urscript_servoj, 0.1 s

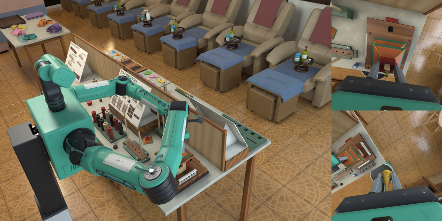R joints 134 71 -122 123 -74 92 -115, 449 -365 1283, 1 0 -100, -30 -95 0, 25. L joints 82 3 -96 78 84 -82 79, 577 -103 1059, 0 1 -100, 6 -100 -1, 39. Torso joints 820. Base. Camera -96 -1175 2166, 42 71 -57, 83 -55 -7
servoj([2.3454, 1.2461, -2.1212, 2.1419, -1.2833, 1.6053, -2.0016]) # right
rq_move(196) # right
servoj([1.4333, 0.0465, -1.6772, 1.3602, 1.4588, -1.4358, 1.3856]) # left
rq_move(164) # left
set_torso([0.820])
set_base([0.000, 0.000, 0.0000])

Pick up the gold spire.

servoj([2.3464, 1.2457, -2.1205, 2.1408, -1.2817, 1.6069, -2.0022]) # right
rq_move(211) # right
servoj([1.4243, 0.0438, -1.6870, 1.3533, 1.4509, -1.4224, 1.3839]) # left
rq_move(183) # left
set_torso([0.819])
set_base([0.000, 0.000, -0.0001])
